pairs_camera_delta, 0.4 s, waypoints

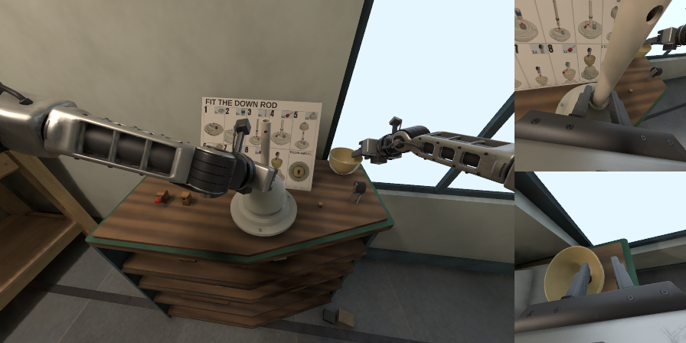R 388 -60 669, -4 11 99, 99 14 2, 40. L 21 2 459, 42 2 91, 85 33 -41, 32. Base. Head 3 38. Camera 464, 0 -79 -62

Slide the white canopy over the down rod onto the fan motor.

R: position x=+0 y=+0 z=+0 rotation rx=-0.1 ry=+0.2 rz=-0.4 | L: position x=+0 y=+6 z=+5 rotation rx=+0.0 ry=-0.1 rz=+0.0 grip=-32 | base forward=+0 left=+0 turn_left=+0.0 | head pan=-0.1 tilt=+0.0
